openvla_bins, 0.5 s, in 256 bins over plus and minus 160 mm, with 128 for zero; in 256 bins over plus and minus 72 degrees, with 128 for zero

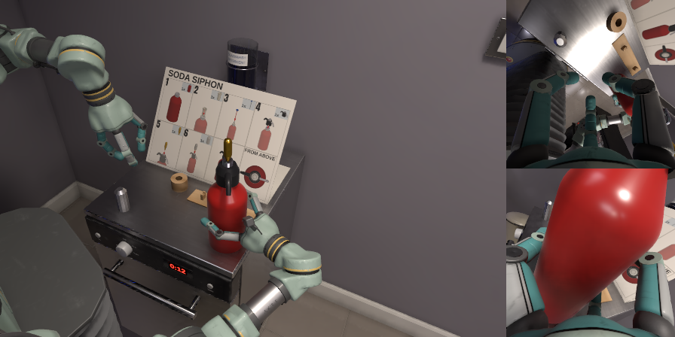R -61 98 892, -70 -48 54, 72 -40 57, 87, tips 0 -68 146, 28 32 146, -29 32 146. L -287 -34 855, 18 74 65, 59 -61 53, 41, tips 0 29 147, 25 -14 147, -25 -15 147. Base. Camera 725, 6 -78 -62

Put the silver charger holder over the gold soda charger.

128 128 128 128 128 128 130 128 128 128 128 128 128 128 128 128 93 166 174 122 100 128 74 128 128 128 128 128 128 128 128 128 128 128 128
